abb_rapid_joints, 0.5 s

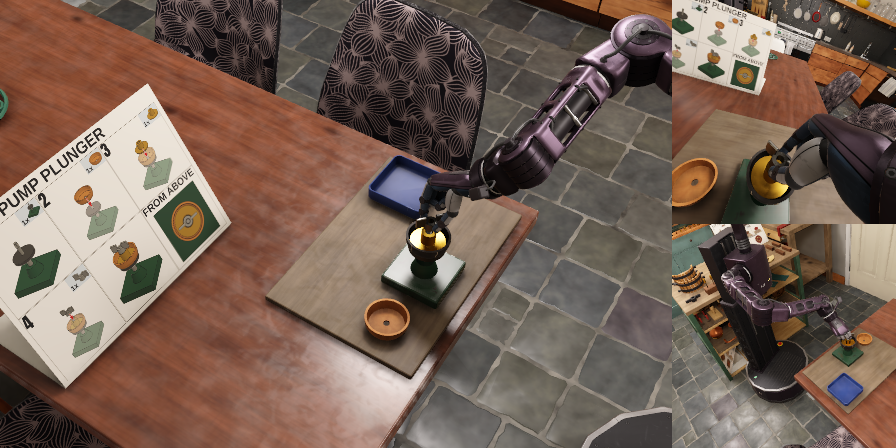R joints 92 32 -108 94 46 -66 123, 618 -97 903, 23 30 -93, 79 -62 0, 6, tips 13 26 105, 13 53 105, 5 37 59, -8 34 53, -17 33 48. Torso joints 626. Base. Camera 587 809 1892, 14 -65 -75, -98 -21 1
MoveAbsJ [92.0,32.1,-107.6,93.6,46.2,-66.3,122.7], vmax, fine, tool0;
g_MoveTo 6.5;
Set_thumb [12.8,25.9,104.6];
Set_index [12.7,53.1,105.4];
Set_middle [5.0,36.9,58.7];
Set_ring [-8.3,33.5,52.7];
Set_little [-17.4,32.7,47.6];
Set_torso [626.1];
Set_base [0.0,0.0,0.0];

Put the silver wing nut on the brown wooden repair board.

MoveAbsJ [95.8,41.2,-113.8,101.0,44.8,-65.4,127.4], vmax, fine, tool0;
g_MoveTo 0.0;
Set_thumb [14.7,45.0,97.7];
Set_index [16.1,33.1,97.7];
Set_middle [5.0,36.9,55.5];
Set_ring [-8.2,33.5,49.8];
Set_little [-17.2,32.7,44.3];
Set_torso [620.7];
Set_base [0.2,0.1,0.0];
